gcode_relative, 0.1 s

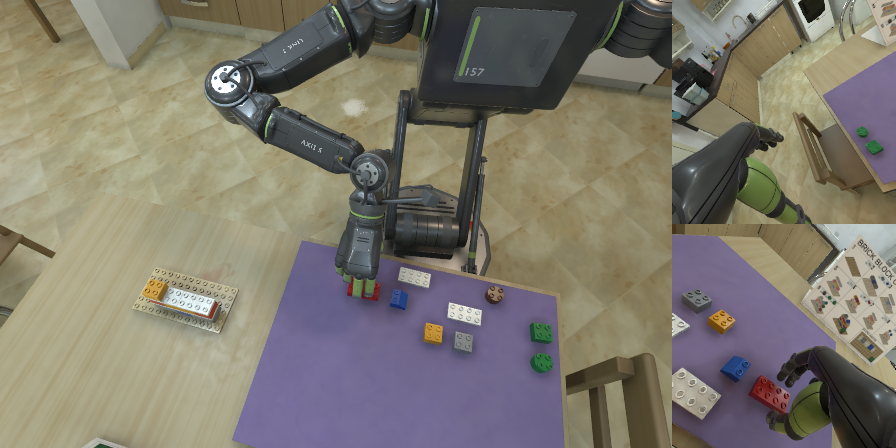R 436 -215 57, -1 0 -100, 100 -9 -1, 39, tips 15 19 125, 24 74 125, 6 74 126, -10 40 65, -22 40 59. L 446 285 305, 0 0 -100, -100 0 0, 96, tips 15 12 123, 21 -106 124, 4 -106 125, -13 -107 122, -28 -104 102. Base. Camera 746 -232 738, -53 -7 -85, -11 99 -1

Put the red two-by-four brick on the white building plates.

T1 G91 G1 X1.9 Y0.0 Z-3.5 A-0.3 B-0.2 C0.0 S39.3
